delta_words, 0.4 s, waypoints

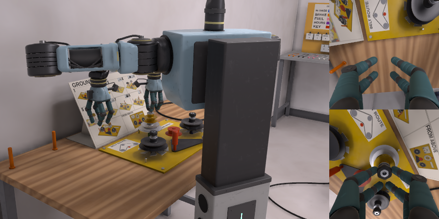R -41 461 1488, -1 100 0, -39 0 92, 25, tips 18 -20 131, 19 21 131, -19 10 128, -19 -9 128. L -237 441 1251, 0 100 0, 74 0 -67, 28, tips 19 22 131, 19 -22 131, -19 -22 131, -19 21 131. Base. Camera 608, 1 30 95, 100 -2 0

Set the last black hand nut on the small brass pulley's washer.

R left 2 down 1 near 14 tipnear 1 cw 57 close 15t500506498i500490498m500502501r500498501 L right 0 tipaway 0 open 1t500500500i500500501m500500501r500500500 B500500500
